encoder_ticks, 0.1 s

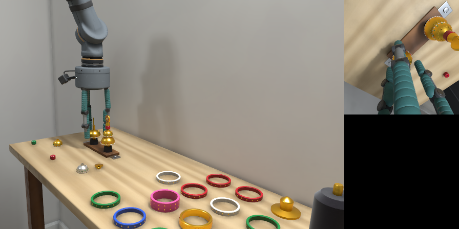R joints 55 -60 51 104 -8 28 2, 526 -96 49, 0 0 -100, -6 -100 0, 53. Torso joints 811. Base. Camera 98 -906 309, 67 71 -22, 74 -68 4
2668,1371,2629,3234,1963,2370,2068,53,811,0,0,2048

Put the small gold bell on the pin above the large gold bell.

2664,1376,2584,3246,1953,2408,2068,53,811,0,0,2048
